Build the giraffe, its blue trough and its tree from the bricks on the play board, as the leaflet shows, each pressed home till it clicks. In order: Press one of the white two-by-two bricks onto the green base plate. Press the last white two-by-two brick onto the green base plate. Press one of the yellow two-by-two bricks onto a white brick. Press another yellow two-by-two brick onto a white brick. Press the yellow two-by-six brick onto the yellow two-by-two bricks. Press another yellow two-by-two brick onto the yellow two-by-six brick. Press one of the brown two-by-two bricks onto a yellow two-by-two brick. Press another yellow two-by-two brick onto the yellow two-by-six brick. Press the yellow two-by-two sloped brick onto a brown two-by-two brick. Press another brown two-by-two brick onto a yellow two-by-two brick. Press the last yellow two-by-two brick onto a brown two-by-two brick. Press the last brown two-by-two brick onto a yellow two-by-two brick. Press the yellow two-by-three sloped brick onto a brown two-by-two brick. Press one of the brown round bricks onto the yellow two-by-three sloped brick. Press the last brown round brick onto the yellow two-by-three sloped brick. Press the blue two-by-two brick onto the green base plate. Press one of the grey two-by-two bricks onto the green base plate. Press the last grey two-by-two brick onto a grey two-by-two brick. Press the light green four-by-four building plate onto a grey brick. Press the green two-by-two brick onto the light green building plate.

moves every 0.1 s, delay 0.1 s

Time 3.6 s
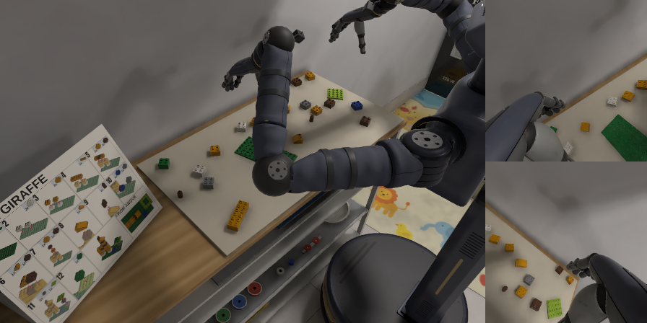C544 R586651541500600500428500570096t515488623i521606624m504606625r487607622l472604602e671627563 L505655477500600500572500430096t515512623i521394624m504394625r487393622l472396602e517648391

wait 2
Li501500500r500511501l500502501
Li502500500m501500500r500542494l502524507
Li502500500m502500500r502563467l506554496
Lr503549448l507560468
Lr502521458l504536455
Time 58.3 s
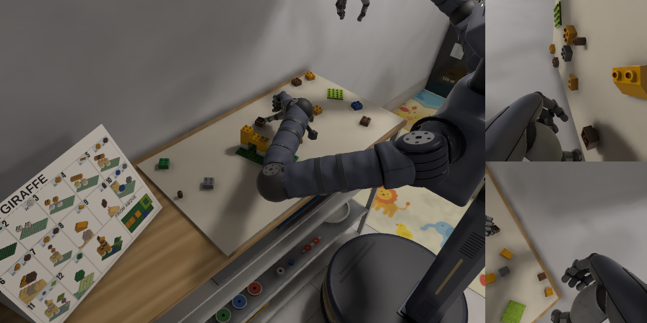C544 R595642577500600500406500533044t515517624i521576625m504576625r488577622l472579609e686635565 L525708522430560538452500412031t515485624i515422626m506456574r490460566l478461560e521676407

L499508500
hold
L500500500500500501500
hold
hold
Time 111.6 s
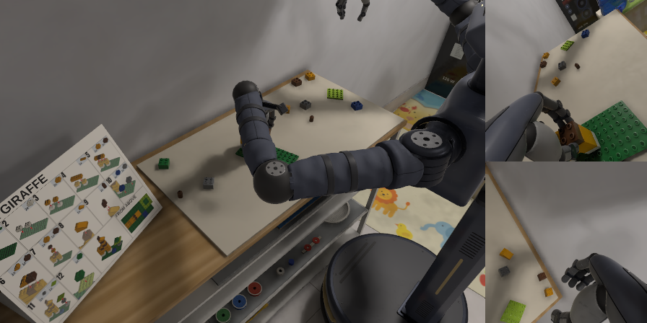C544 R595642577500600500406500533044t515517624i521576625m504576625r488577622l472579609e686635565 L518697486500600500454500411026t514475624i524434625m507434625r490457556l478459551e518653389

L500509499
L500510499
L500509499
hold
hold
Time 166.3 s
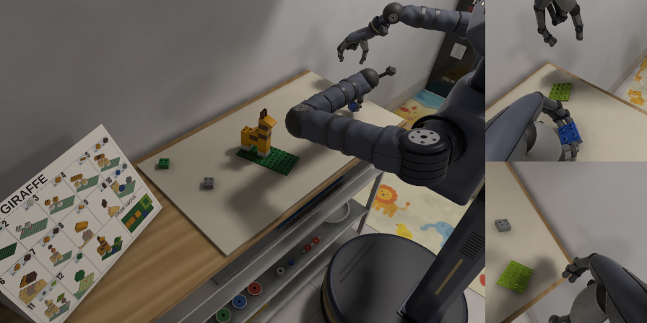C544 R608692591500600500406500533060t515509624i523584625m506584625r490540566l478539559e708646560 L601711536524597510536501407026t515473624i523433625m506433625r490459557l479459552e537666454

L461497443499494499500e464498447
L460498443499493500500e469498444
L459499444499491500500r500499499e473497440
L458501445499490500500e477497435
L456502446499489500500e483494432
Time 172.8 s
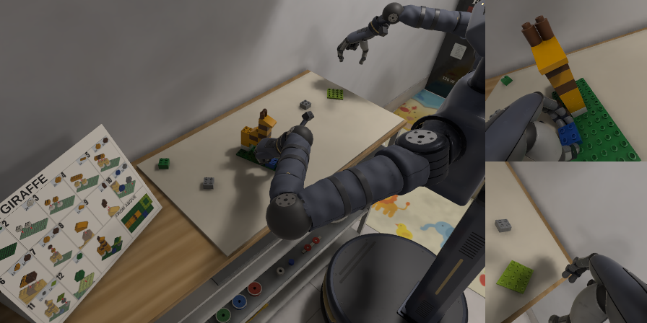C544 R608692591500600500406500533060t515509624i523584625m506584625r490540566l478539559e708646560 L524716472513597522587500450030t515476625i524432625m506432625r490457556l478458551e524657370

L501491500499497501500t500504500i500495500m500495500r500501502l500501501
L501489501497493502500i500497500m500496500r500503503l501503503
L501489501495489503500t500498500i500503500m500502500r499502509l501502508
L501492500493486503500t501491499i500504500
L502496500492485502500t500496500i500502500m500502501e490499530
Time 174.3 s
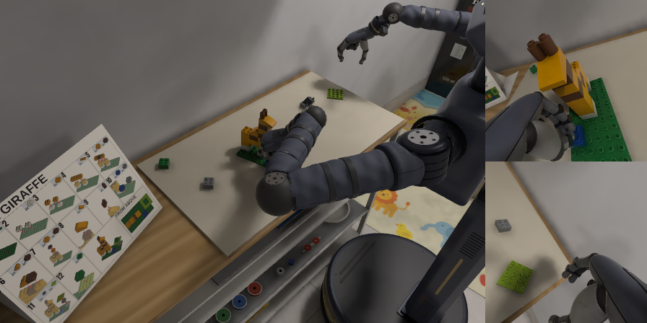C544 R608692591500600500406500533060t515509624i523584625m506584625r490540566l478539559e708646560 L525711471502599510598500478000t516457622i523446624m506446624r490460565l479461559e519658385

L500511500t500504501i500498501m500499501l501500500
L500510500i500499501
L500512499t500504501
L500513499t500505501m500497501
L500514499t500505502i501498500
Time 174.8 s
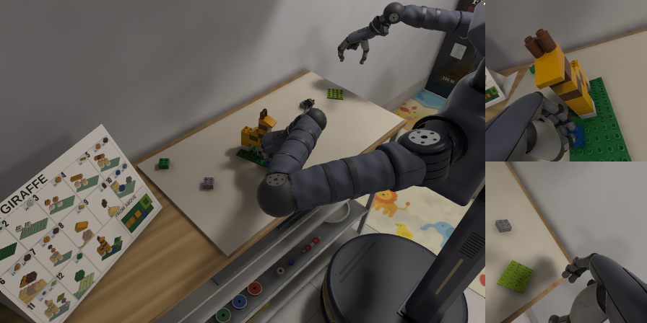C544 R609692591500600501406499533060t515509624i523584625m506584625r490540566l478539559e708646560 L525712472501599512598501479002t515461623i523444625m506445624r490460566l479461559e519659385

L500515499m501496502
Lt500506502m501496502
Lt500502501i500501500m500499501
L500515500t500498499i499504499m500502499r500499498l500500498
Lt500496499r500500497
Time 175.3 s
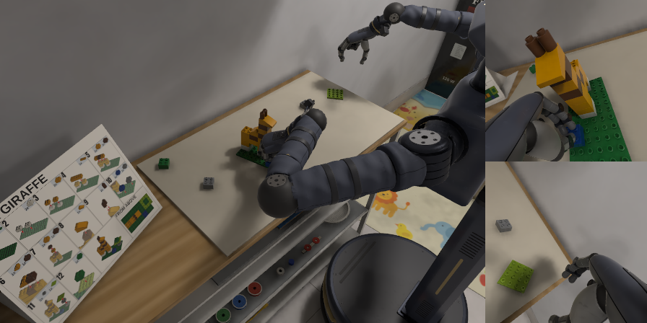C544 R609692590499600501406499533060t515509624i523584625m506584625r490540566l478539559e708646560 L525712472502599512598501479002t515460623i524443625m506444624r490460566l479461559e519659385

Lt500498500m500501500r500500497l500500497
L500514499498500499500r500500497
L500509499r500500497l500500498
L500503499r500499498l500499498
L500502499r500499498
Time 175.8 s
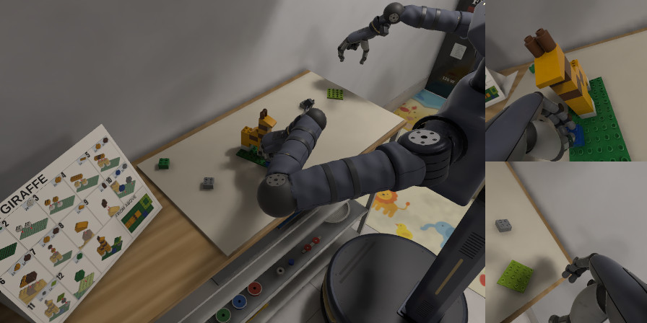C544 R608692591500600501406500533060t515509624i523584625m506584625r490540566l478539559e708646560 L525712472502599511598500479000t515460623i524443625m506446624r490460561l479460555e519659385

L500500499i499503499l500499499
L499491498t500505501i500497500m500495501r500500501l501500500
L494480497499499500500t500516502i501487501m500485502r500500503l501501503
L476475491499497501500t500522501i501481501m500480501r500500504
L458477483498496501500t500518500i500485500m500484500r500499503l500501503
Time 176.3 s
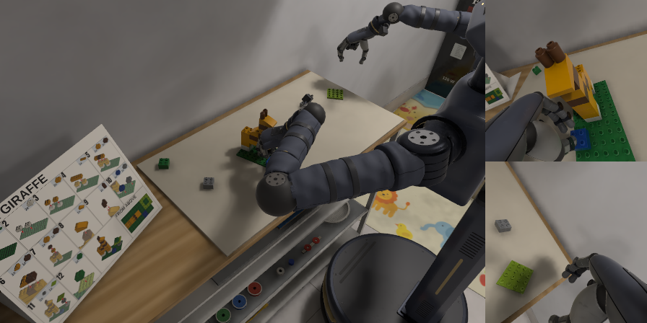C544 R608692591500600500406500533060t515509624i523584625m506584625r490540566l478539559e708646560 L520705470502600509598500481026t515473625i524432626m506432626r490459563l479461557e519656383

L445484477497495500500r500500502
L439491474496494500500r500500502l500500502e507490476
L436498474496494501500i500499500e506492482
L438504475496494501500r500501501
L445510477497495501500
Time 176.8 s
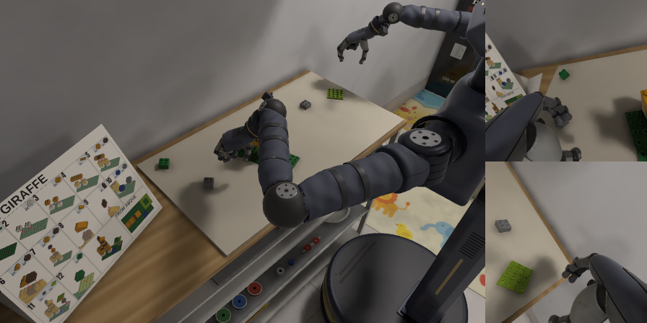C544 R608692591500600501406500533060t515509624i523584625m506584625r490540566l478539559e708646560 L488701456501600503600499491044t515483624i524424625m506423625r490459566l479461559e523652372

L455515481498495501500
L472518488498497501500
L487519495
L496512499
hold
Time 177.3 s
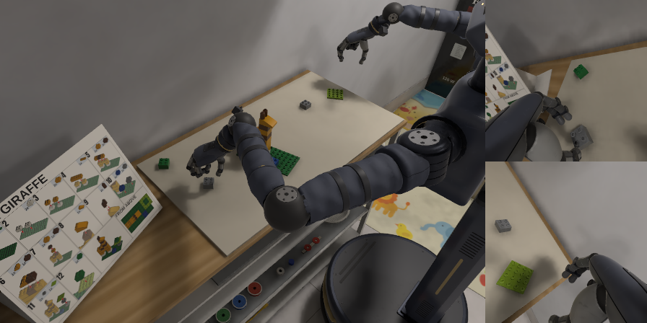C544 R608692591500600500406500533060t515509624i523584625m506584625r490540566l478539559e708646560 L474709450501600500600499495044t515483624i524424625m506423625r490460566l479461559e523654371

hold
L500508500
L500517500
L501519500
L501515500
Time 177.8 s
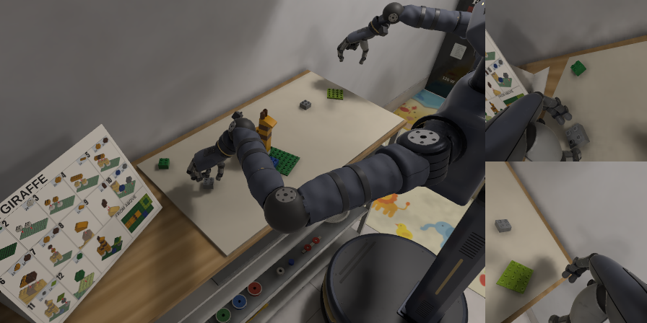C544 R608692591500600501406500533060t515509624i523584625m506584625r490540566l478539559e708646560 L474714450500600500600500495044t515483624i524424625m506423625r490460566l479461559e523655372

L500509500t500494500i500503500m500503500
L500506500t500497500
Lt500496500i500505500m500505500
Lt500497500i500505500m500505500
Li500505500m500505500
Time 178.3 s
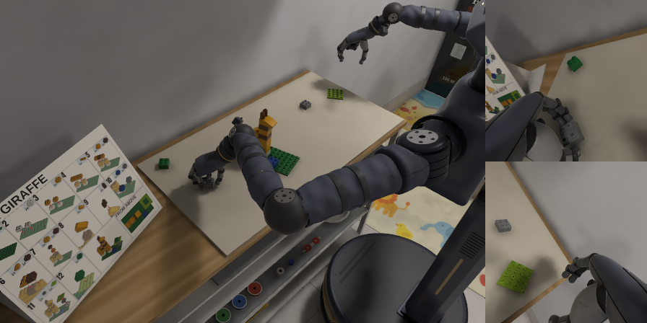C544 R608692591500600501406500533060t515509624i523584625m506584625r490540566l478539559e708646560 L474718450500600500600500495034t515478624i524429625m506429625r490460566l479461559e523656372

Lt500497500i500505500m500505500
Lt500497500i500505500m500505500
Lt500501500i500502500m500505500
Lt500494499i499503499m500502499
Lt501482496i499507498m500506497r500500498l500500498
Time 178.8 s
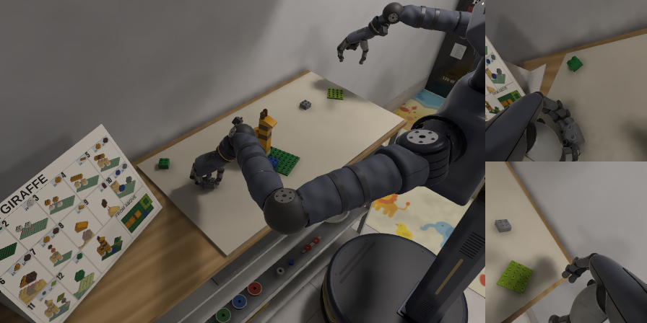C544 R608692591500600501406500533060t515509624i523584625m506584625r490540566l478539559e708646560 L474718450500600500600500495029t515478624i524434625m506434626r490460566l479461559e523656372

Lt502471491i498511496m499510495r500500497
Li498513496m499512495l501500497
Lt503472491i498515496m499514495r500500497
L501498500t503473491r500500497l501499498
L502491500l500500498
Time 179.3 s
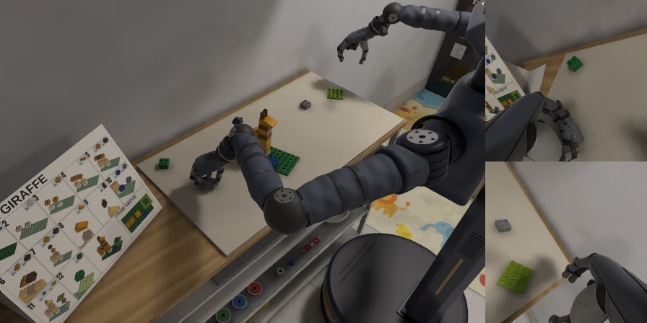C544 R608692591500600501406500533060t515509624i523584625m506584625r490540566l478539559e708646560 L474718450500600500600500495026t515475624i523434626m506434625r491460561l479460556e523656372

L506482500500501500500m500513495r500500497l500500498
L522479499500503500500
L540480497500506500500r499499497l500499498e506489484
L554484498500508500500
L560488501500509500500
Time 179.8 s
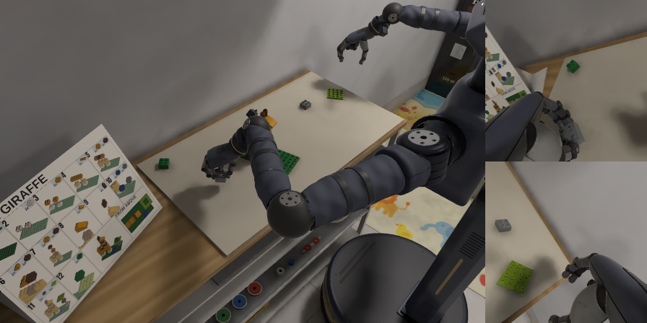C544 R608692591500600500406500533060t515509624i523584625m506584625r490540566l478539559e708647560 L490708450499600500599501488026t515475624i523434626m506434625r490459558l479460553e525652366

L562492507500511499500r500499499l500499498
L562494512500512499500
L561496519500512499500
L558499525500513499500r500499499
L553503533499513499500e483507542
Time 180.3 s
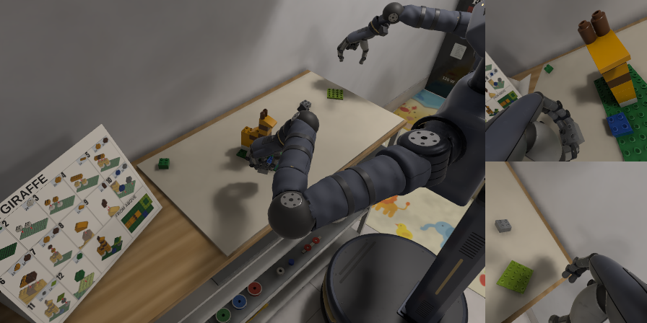C544 R608692591500600501406500533060t515509624i523584625m506584625r490540566l478539559e708647560 L522705458500600501594501466026t515475624i523434626m506434625r490458556l478459551e523654371

L547506539499513500500e483509553
L537510538500511500500e488510551
L527514533500509499500
L515516522500506499500
L507515511
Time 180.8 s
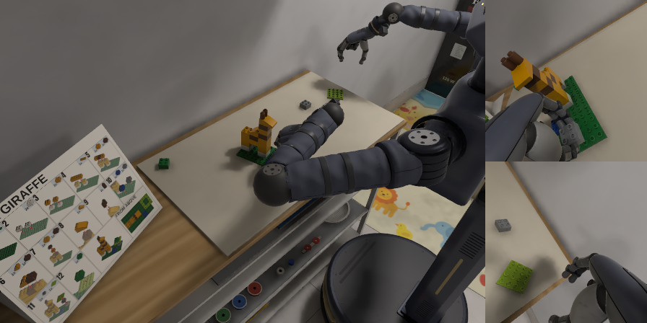C544 R608692591500600500406500533060t515509624i523584625m506584625r490540566l478539559e708646560 L540711475500600499586500450026t515475624i523434626m506434625r490458556l478459551e518660394

L502509503
hold
hold
L500500500
hold
L500502500
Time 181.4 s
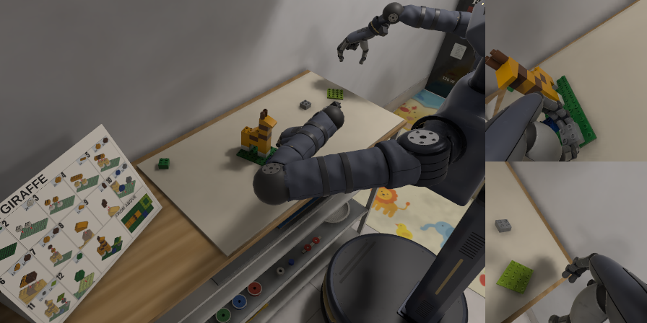C544 R608692591500600501406500533060t515509624i523584625m506584625r490540566l478539559e708646560 L541713476500600500586500449026t515475624i523434626m506434625r490458556l478459551e518661395

L500504500500499500500
L499505500
L499505500
L500503499
L502501498
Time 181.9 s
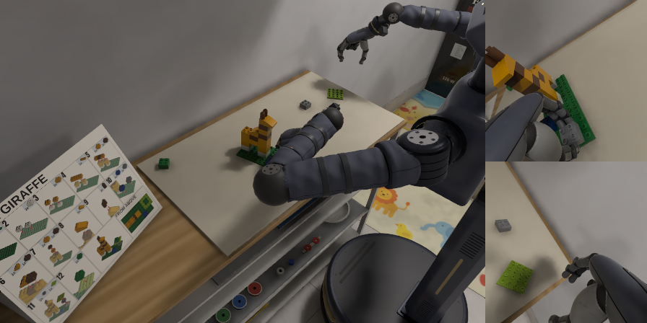C544 R608692591500600501406500533060t515509624i523584625m506584625r490540566l478539559e708646560 L540715476500600500587500450026t515475624i523434626m506434625r490458556l478459551e518662395

L502501500
L501502502
L500504501
L499506500
L499508499
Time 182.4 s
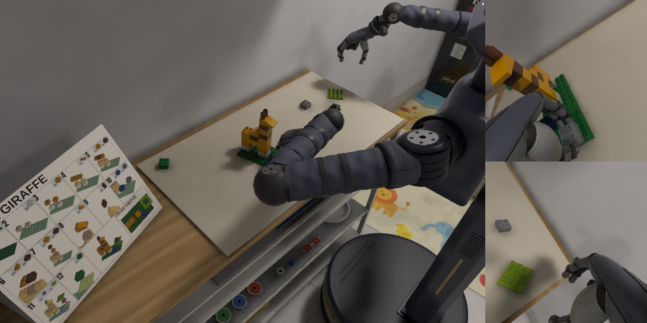C544 R608692591500600501406500533060t515509624i523584625m506584625r490540566l478539559e708646560 L541716476500600500587500450026t515475624i523435626m506434625r490458556l478459551e518663396

L499509499
L500508500
hold
hold
R490502493500503500500t500505500i500496500m500496500 L499504500t502479494i499510497m500509497r500499500
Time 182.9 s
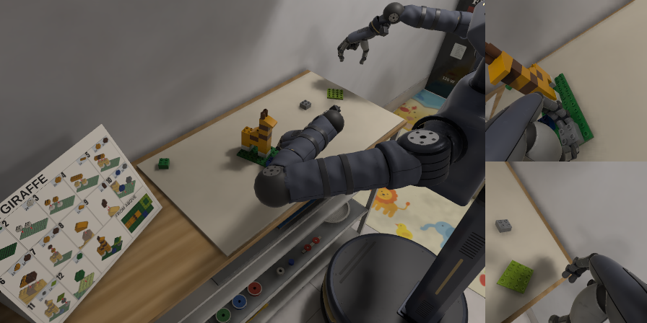C544 R608692591500600501406499533060t515509624i523584625m506584625r490540566l478539559e708646560 L541717476500600501587501450026t515475624i523435625m506434625r490458556l478459551e518663395

R479503485500505500500t500506500i500495500m500495500 L500501500t500493499i500503499m500503499
R465505474500508499500i500495500m500495500 L500500500t500501500i500499500m500499500r500501500
R455507465500512499500t500504500i500495500m500495500e461498511 L500498500500500500500t500502500i500498500m500498500r500501500
R449509460500514500500t500503500i500498500m500498500e451497511 L500491499t500503500i500497500m500497500
R448510458500514501500t501513498i500494499m500494498r500500498l501500499e444500509 L498482497500499500500t500504500i500496500m500496500
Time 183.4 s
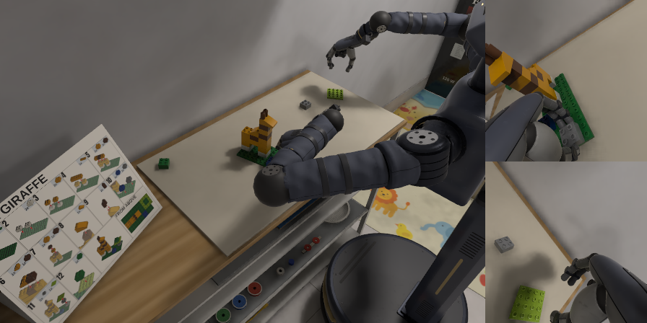C544 R589695576501600500413500549046t515516625i523577625m506577625r490540566l478539559e691646565 L541715476500600500587500450032t515478624i524432626m506432625r490458556l478459551e518662396

R448513458500514501500t500503500i500499500m500498500r500499500l501500500e438503505 L492477485500497500500t500506500i500492500m500493500r500500503l500500503
R449516459500514500500t500498500m500500501e435505500 L483478473500494500500t500504500m500494500r500501504l500501503
R455519463500512500500t499494501m500502501r500500501l500500501e440507495 L467481470500490500500m500496500r500501507l501502506
R463520469500510501500 L453483477500487500500l500501503
R477521482500507501500 L446484492500486500500r500500504l500500503
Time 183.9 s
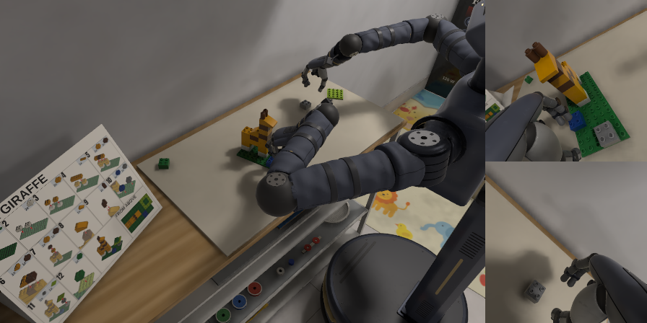C544 R564704555500600500427500568044t515518625i523576625m506576625r490540566l479539559e660649564 L527704464500600500593500463044t515483624i524424626m506424625r490459563l479460556e520655380

R489520492500503500500 L443485506500487500500l500500502e500491500
R497512498500501500500 L442484513500489500500t500499500r500500502e497491510
L445482514500490501500l500500501e496493515
R500500500 L453480510500493501500l500500501e496493514
L462482505500496501500
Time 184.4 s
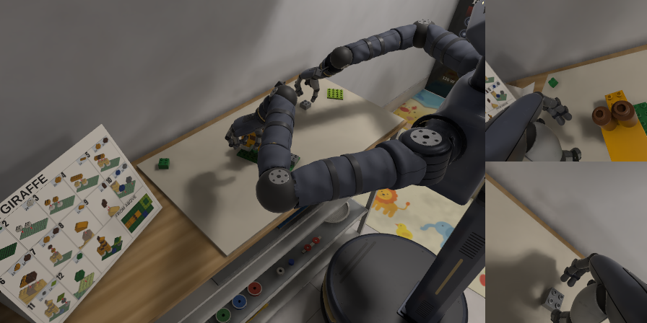C544 R561709553500600500429500570044t515517625i523576625m506576625r490540566l479539560e655651563 L500696469500600500598500481044t515483624i524424626m506424625r490459566l478460558e519652382

L474490501l501501501
L485497500
L493501499
L498501499
hold
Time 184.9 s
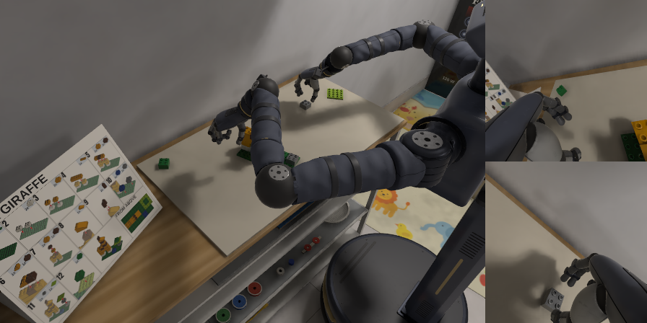C544 R561709553500600500429500570044t515517625i523576625m506576625r490540566l479539560e655652563 L490692469500600500599500484044t515483624i524424626m506424625r490459566l479461559e519650384

hold
hold
hold
R502510501500501500500
R502519502
R502520502500501500500
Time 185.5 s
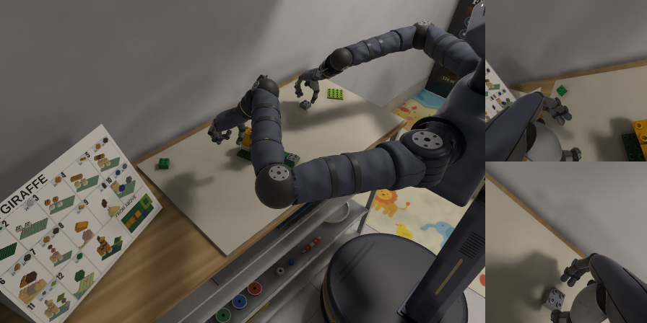C544 R561713554500600500429500571044t515517625i523576625m506576625r490540566l479539560e655654563 L490692469500600500599500484044t515483624i524424626m506424625r490459566l479461559e519650384

R501515500t500502500
R500510499t500506499i500498500m500498499r500500499e498502499
R500505499t500505500i500497500m500497500r500500499
R500502500t500505500i500496500m500496500r500501500
Rt500503500i500496500m500496500r500500501
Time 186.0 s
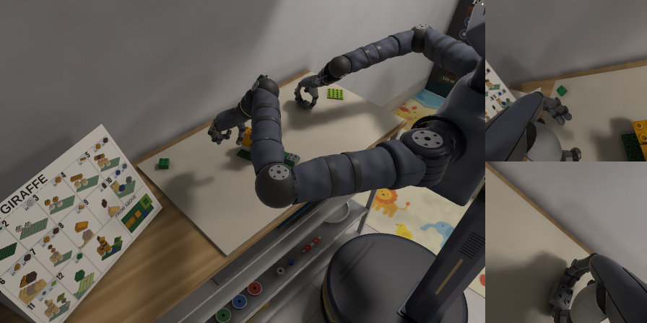C544 R562718554500600500430500571037t515522624i523574625m506574625r490540566l479539560e655656562 L490692469500600500599500484044t515483624i524424626m506424625r490459566l479461559e519650384

Rt500504500i500496500m500495500
Rt500504500i500496500m500496500
Rt500504500i500496500m500496500
Rt500501500i501500500m500499500
Rt501512497i500496499m500495498r500500498l500500499
Rt502522493i499491497m500491496r500500497l500500497
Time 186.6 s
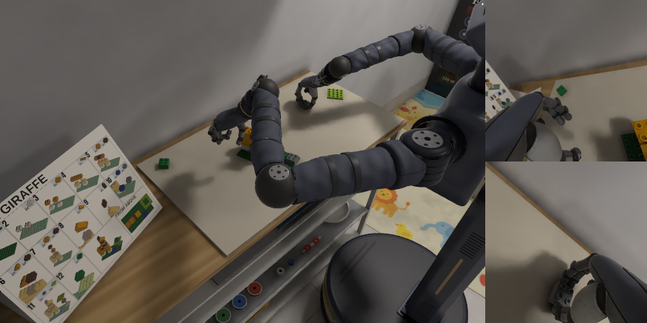C544 R562718554500600500430500571028t515526625i524569625m506569625r490540566l479539559e655656562 L490693469500600500599500484044t515483624i524424626m506424625r490459566l479461559e519650384

Rt503528490i498487496m499487495r500500497l501500497
Rr500500497
Ri498486496m499486495r500500497l501501498
R500498500r500500497l500500498
R500490498r500500497l500500498
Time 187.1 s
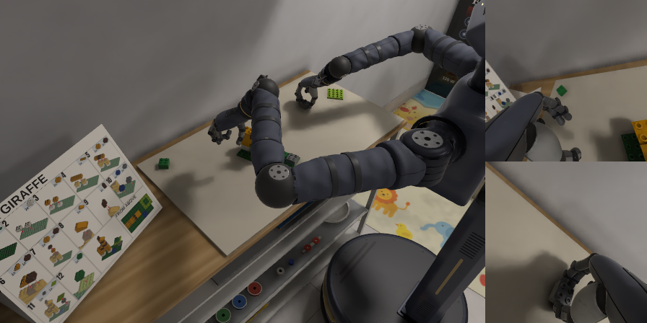C544 R562718554500600500430500571026t516528624i523569625m506568625r490540561l479540555e655656562 L490692469500600500599500484044t515483624i524424626m506424625r490459566l479461559e519650384

R498480493t502526490r500500497l500500498
R494476477500498500500
R489477458500496500500r500501498l500501498e479488494
R485480445500495499500e468490489
R483484439500494499500e463493485
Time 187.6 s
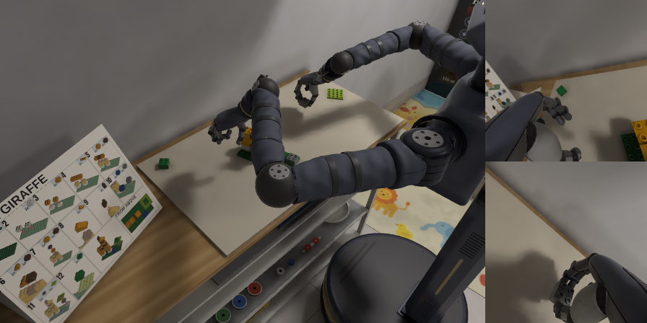C544 R557707538500600500426500568026t516528624i523569625m506568625r490541558l479541552e647651560 L490692469500600500599500484044t515483624i524424626m506424625r490459566l479461559e519650384

R483489437500494500500t501526491r500501499l500501499e460496481
R483491437500494500500e461496479
R483494436499494500500e460498475
R483496436499494500500r499501499e459499470
R483500436500494500500e459503465
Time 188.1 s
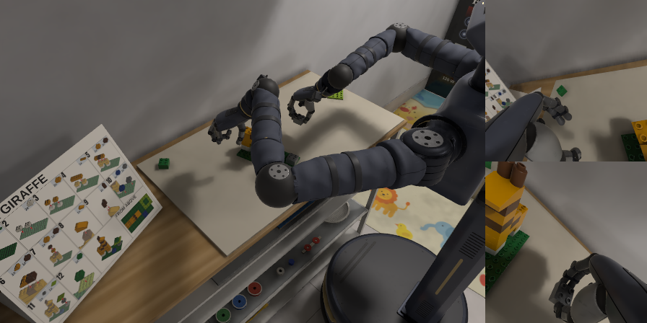C544 R548703503500600500419500559026t515528624i523569625m506568625r490542557l478542551e625650547 L490693469500600500599500484044t515483624i524424626m506424625r490459566l479461559e519650384

R483501438500494500500e461502462
R486506444500495500500e468512464
R489510455500496500500e476522468
R493513471499497501500
R496514486
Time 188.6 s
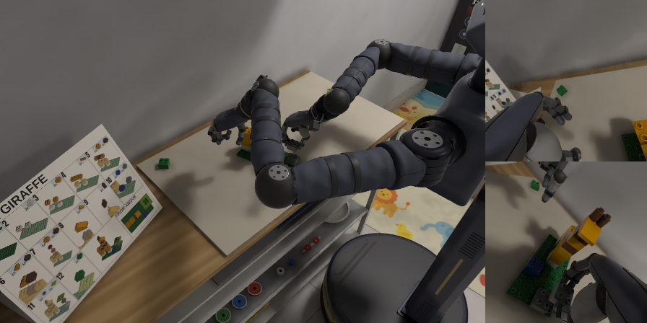C544 R541707477500600500414500552026t515528624i523569625m506568625r490542556l478542551e610656530 L490693469500600500599500484044t515483624i524424626m506424625r490459566l479461559e519650384

R499509496500499500500
R500504499
hold
hold
R502501500500499501500
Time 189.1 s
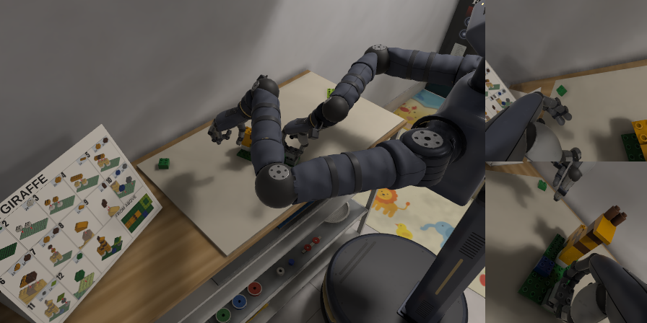C544 R541709476500600500414500551026t515528624i523569625m506568625r490542556l478542551e610658529 L490693469500600500599500484044t515483624i524424626m506424625r490459566l479461559e519650384

R503504499500498501500e503510502
R502505500e503514501
R499504501e501512498
R500503500e501507499
R502502498
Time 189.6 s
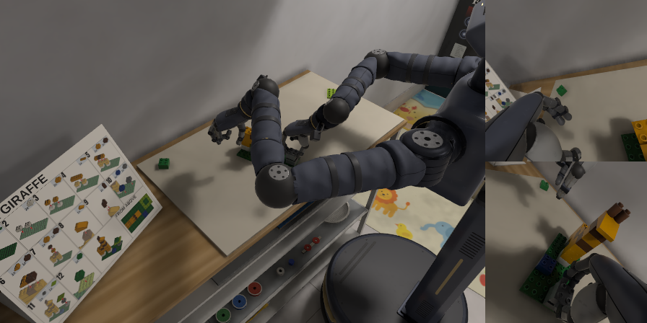C544 R541711475500600500413500549026t515528624i523569625m506568625r490542556l478542551e611663529 L490692469500600500599500484044t515483624i524424626m506424625r490459566l479461559e519650384

R502501500
R502502502
R501504502
R500506500
R499508499
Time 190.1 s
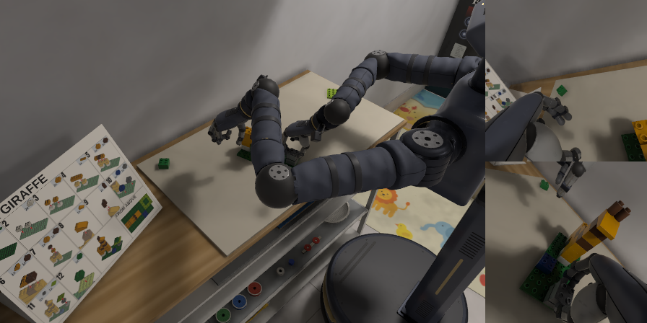C544 R542712475499600500413499549026t515528624i523568625m506568625r490542556l478542551e611663529 L490692469500600500599500484044t515483624i524424626m506424625r490459566l479461559e519650384

R499510500
hold
R500507500
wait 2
R500503500t501514496i500493498m500493498
R500500500t500499500i500499500m500499500
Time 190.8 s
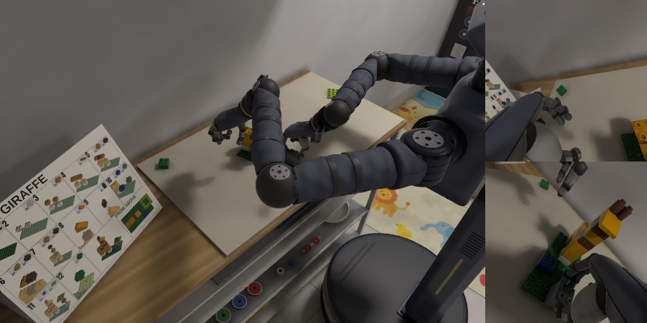C544 R542713475499600500413499550026t514527624i523568625m506568624r490542556l478542551e611664529 L490692469500600500599501484044t515483624i524424626m506424625r490459566l479461559e519650384

R500500500t500499500i500501500m500501500
R500497500
R501487500t500499500i500502500m500502500
R502475504500499500500t500498500i500503500m500503500
R510466519500498500500t500486500i500513500m500513500r500498503l500500502
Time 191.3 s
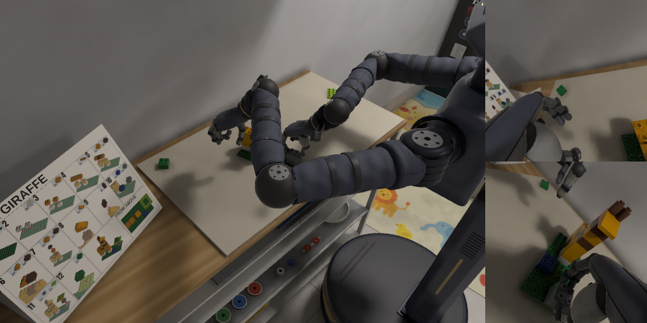C544 R542709476500600500413500549031t514524624i523571625m506570625r490542556l478542551e611661530 L490693469500600500599500484044t515483624i524424626m506424625r490459566l479461559e519650384

R520464536500496500500t501484500i500514500m500513500r500498506l500500503e524480534
R527469551500495500500t501488500i501509500r500500505l500499503e539481546
R530478557500494500500r500500503l501498506e549489547
R529491555500495499500t500499500r500500502l501497504e552498541
R526502547500496499500r500500502l501499503e547501531
